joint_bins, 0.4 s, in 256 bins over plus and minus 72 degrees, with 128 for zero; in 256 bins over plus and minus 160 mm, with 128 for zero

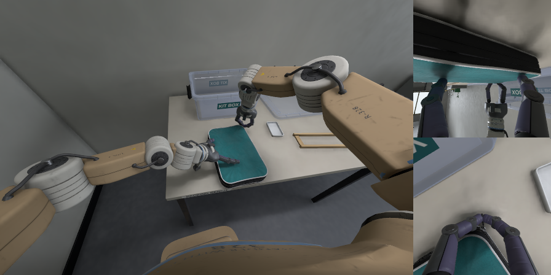R joints 96 16 -128 47 -60 11 -103, 573 -353 819, 22 -19 -96, -63 -78 1, 0, tips 0 -6 145, 0 7 146. L joints 68 -3 -93 78 -25 -25 -10, 425 -184 844, 35 -72 -60, 90 43 0, 126, tips 0 76 146, 0 -75 146. Torso joints 455. Base. Head -15 48. Camera 100 -21 1323, 65 -17 -74, -26 -97 0

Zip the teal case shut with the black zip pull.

128 132 131 129 140 132 79 0 128 128 128 128 128 128 128 128 128 128 127 128 128 242 128 128 128 128 129 128 127 128 128 128 128 128
